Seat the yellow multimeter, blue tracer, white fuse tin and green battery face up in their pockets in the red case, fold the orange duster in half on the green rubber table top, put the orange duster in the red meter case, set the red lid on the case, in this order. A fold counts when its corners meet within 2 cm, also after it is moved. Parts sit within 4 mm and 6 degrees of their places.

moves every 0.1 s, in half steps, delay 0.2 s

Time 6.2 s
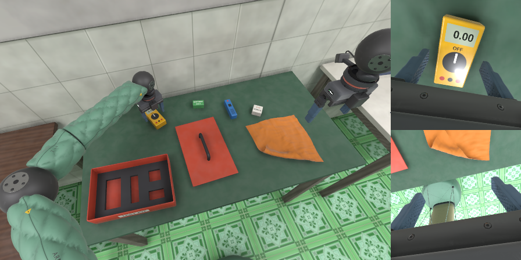C557 R595621340500600500597500525110e697533272 L445694399500600500579500562084e394621285

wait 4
L499498497
hold
hold
hold
L499498497500498500460
L499498497500498500460
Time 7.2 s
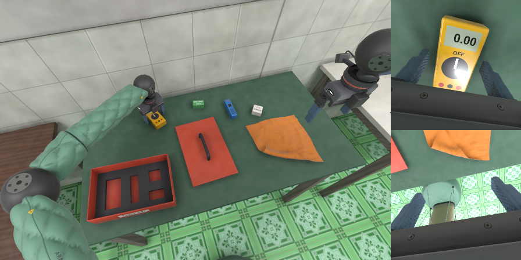C557 R595621340500600500597500525110e697533272 L445696399500600500579500562084e394621285

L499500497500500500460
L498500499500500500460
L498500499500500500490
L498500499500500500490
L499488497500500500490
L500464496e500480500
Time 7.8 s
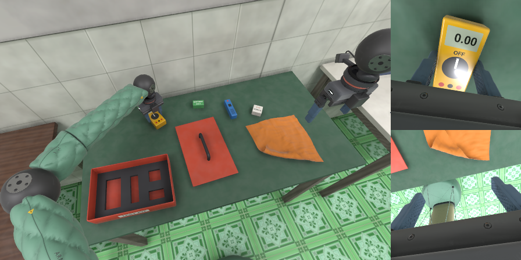C557 R595621340500600500597500525110e697533272 L445696399500600500578500562057e394621285

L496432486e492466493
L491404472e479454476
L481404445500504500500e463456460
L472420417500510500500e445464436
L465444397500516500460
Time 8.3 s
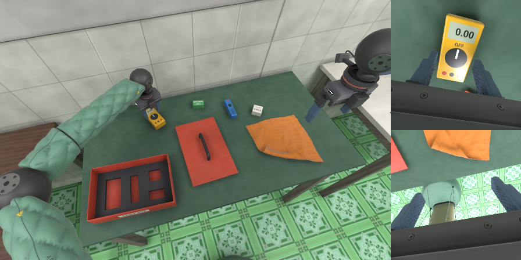C557 R595621340500600500597500525110e697534271 L443681395500600500578500562052e389612279

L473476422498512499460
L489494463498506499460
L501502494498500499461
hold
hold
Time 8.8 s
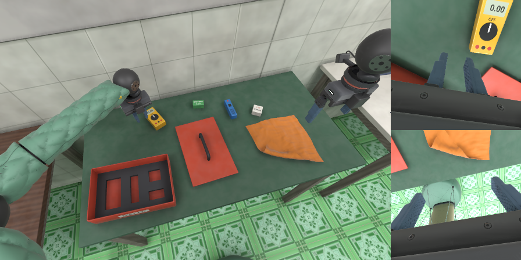C557 R596620340500600500597500525110e697533272 L438672379500600500583500555007e379609267

L503500499500500500540
L514502512500498500540
L526506527500494500540
L541512540500492500540
L547514546500492500540
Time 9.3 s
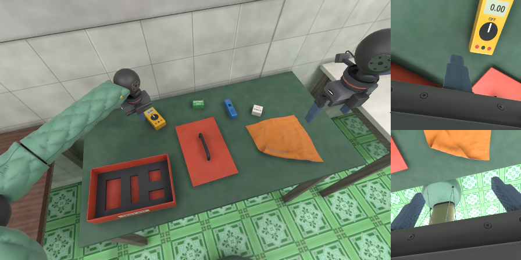C557 R595620340500600500597500525110e696533272 L440672380500600500582500557015e382609270

L545510542502492501540
L531506530502494501535
L515502513
hold
hold
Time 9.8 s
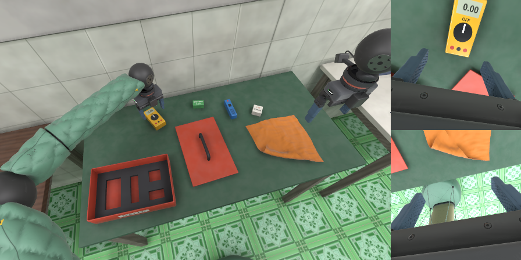C557 R595621340500600500597500525110e696533272 L449675390500600500579500562090e390610280

L501500498
L501500498
hold
L494508503501500498494
L488524514
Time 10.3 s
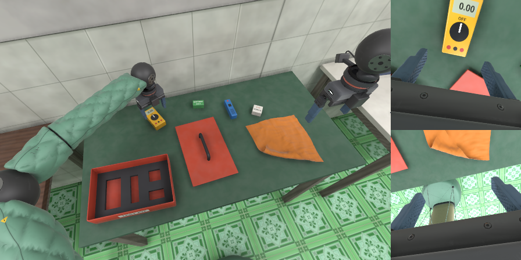C557 R595621340500600500597500525110e697533272 L450675390500600500579500562090e390610280

L480544523
L476560530
L475564527
L486560517e515526518
L494552506
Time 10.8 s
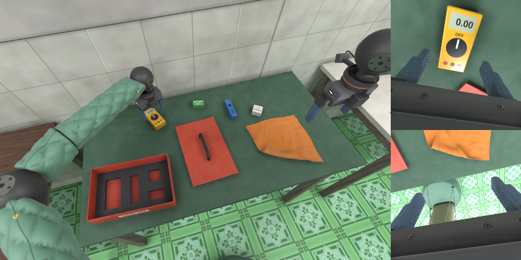C557 R595621340500600500597500525110e697533272 L445687397501600500579500562084e392617283

L500546500
L499532497
L499514497
hold
hold
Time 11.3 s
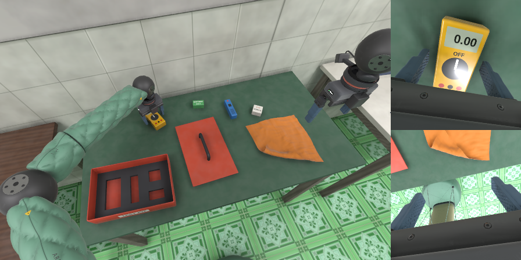C557 R595621340500600500597500525110e697533272 L444697397500600500579500562084e393621284

L501498498500498500460
L501500498500498500460
L500500500500500500460
L498498499500500500460
L499498497500500500490
L499498497500500500490
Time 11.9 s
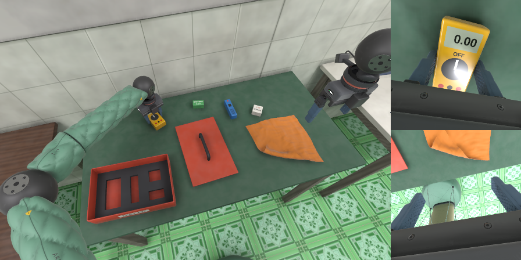C557 R595621340500600500597500525110e697533272 L444697397500600500578500562057e393621284

L499494497500500500490
L499474497
L499448495
L493420480
L488404461500502500500
L476408433500506500500
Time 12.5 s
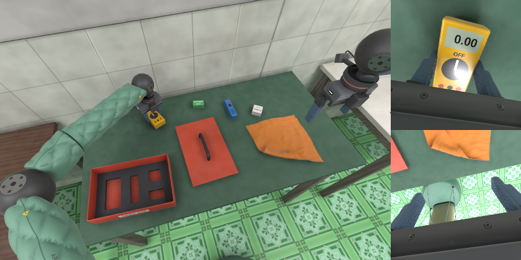C557 R595621340500600500597500525110e697533272 L444690397500600500578500562057e391616282

L468428408500512500500e441462427
L459458386500518500500
L458478376498520499500
L459494375498520499500
L459498375498518499500
